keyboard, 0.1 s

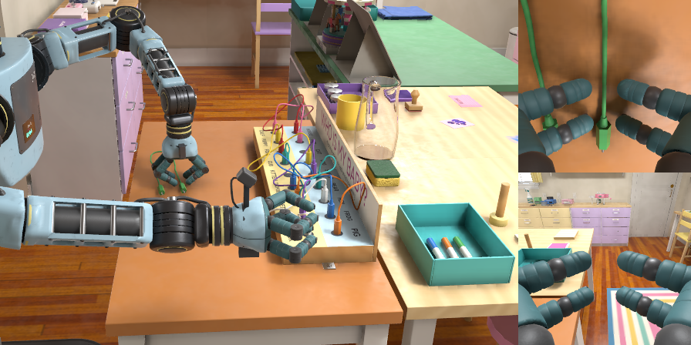R 102 471 838, 100 0 9, 9 -1 -100, 19, tips 19 -18 109, 19 18 109, -19 18 109, -19 -18 109. L -179 701 1425, 0 100 0, 96 0 27, 19, tips 19 17 109, 19 -18 109, -19 -18 109, -19 18 109. Base. Camera 696, 1 42 91, 100 -2 0

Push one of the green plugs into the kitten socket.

R> x1 L> f1
